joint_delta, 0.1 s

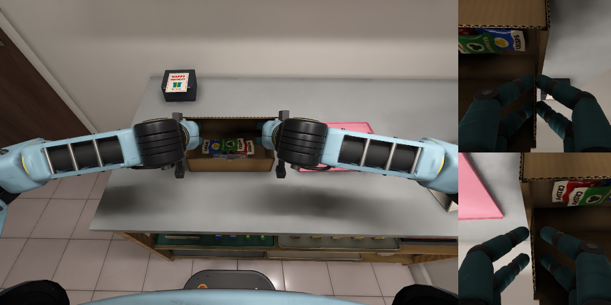R joints 67 45 -78 133 -150 92 172, 479 -110 935, 70 0 -71, 0 100 1, 12, tips 19 -14 131, 19 14 131, -19 14 131, -19 -14 131. L joints 64 45 -76 133 -151 93 171, 476 112 935, 70 0 -71, -1 100 -1, 0, tips 19 7 130, 19 -5 130, -19 -5 131, -19 7 131. Torso joints 652. Base. Head 1 55. Camera 126 1 1342, 58 1 -82, 1 -100 0

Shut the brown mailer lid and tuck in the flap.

R493505508538500531512508t500494500i500506500m500506500r500494500 L500500500500500500501501t500478486i500535473m500535472r500463471 B500500500
